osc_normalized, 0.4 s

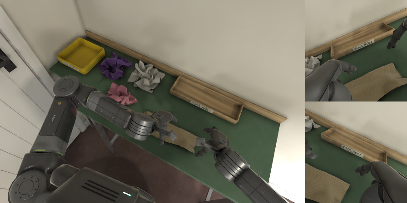R 485 -147 78, 1 30 -96, 100 1 1, 96, tips 15 -12 123, 24 105 125, 7 106 125, -10 41 66, -21 39 60. L 460 0 77, 2 -29 -96, -100 -3 -1, 96, tips 15 12 123, 24 -106 124, 7 -106 125, -10 -40 66, -22 -39 59. Base. Camera 164 -59 775, 47 23 -85, 49 -87 4

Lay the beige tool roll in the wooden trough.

[-0.013, 0.298, 0.001, 0.035, 0.011, -0.021, -1.00, 0.000, 0.000, 0.000, 0.000, 0.000, 0.000, 0.000, 0.000, 0.000, 0.000, 0.000, 0.000, 0.000, 0.000, 0.000, 0.064, 0.206, 0.000, -0.037, 0.000, -0.015, -1.00, 0.000, 0.000, 0.000, 0.000, 0.000, 0.000, 0.000, 0.000, 0.000, 0.000, 0.000, 0.000, 0.000, 0.000, 0.000, 0.000, 0.000, 0.000]
